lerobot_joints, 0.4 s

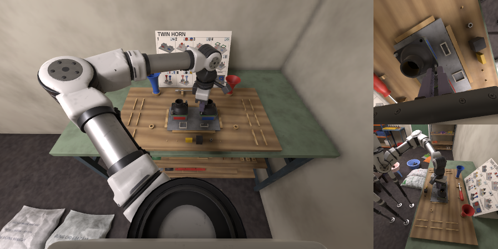R joints -49 110 91 113 72 82 -137, 687 -68 974, 0 0 -100, -96 26 0, 9. Torso joints 640. Base. Head 0 52. Camera 245 0 1424, 61 0 -79, 0 -100 0
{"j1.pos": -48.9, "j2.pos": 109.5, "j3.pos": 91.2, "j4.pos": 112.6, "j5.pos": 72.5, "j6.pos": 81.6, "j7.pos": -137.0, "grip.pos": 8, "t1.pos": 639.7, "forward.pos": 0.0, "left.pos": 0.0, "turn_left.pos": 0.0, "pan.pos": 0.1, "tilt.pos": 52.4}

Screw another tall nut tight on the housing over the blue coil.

{"j1.pos": -48.4, "j2.pos": 108.5, "j3.pos": 93.0, "j4.pos": 113.0, "j5.pos": 74.1, "j6.pos": 80.3, "j7.pos": -137.4, "grip.pos": 6, "t1.pos": 639.7, "forward.pos": 0.0, "left.pos": 0.0, "turn_left.pos": 0.0, "pan.pos": 0.0, "tilt.pos": 52.4}
